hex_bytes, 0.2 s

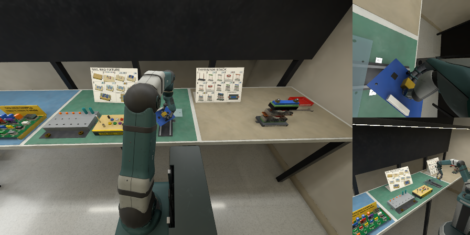R -75 511 581, -54 84 8, 63 46 -62, 22, tips 15 28 124, 22 64 126, 4 65 125. Base. Head -92 43. Camera 648, 0 68 73, 100 0 0

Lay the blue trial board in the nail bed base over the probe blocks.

7E97B679588D7D850AED6800800800800800800800800800800800800800800
